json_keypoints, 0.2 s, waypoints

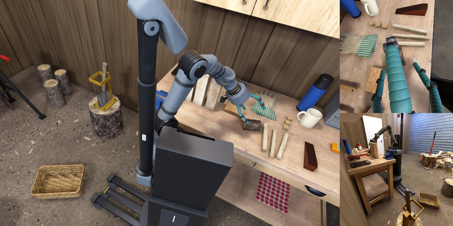R 378 -273 1003, 13 -69 -72, -79 -51 34, 112. Base. Camera -482 30 1753, 69 11 -72, 24 -97 9
{"arm": {"points": [363.2, -191.0, 1089.1, 430.7, -239.8, 980.3, 326.2, -306.8, 1025.9]}, "base": [0.0, 0.0, 0.000]}

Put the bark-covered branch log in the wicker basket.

{"arm": {"points": [365.5, -210.1, 1056.1, 432.9, -259.0, 947.2, 328.4, -325.9, 992.9]}, "base": [0.0, 0.4, 0.000]}
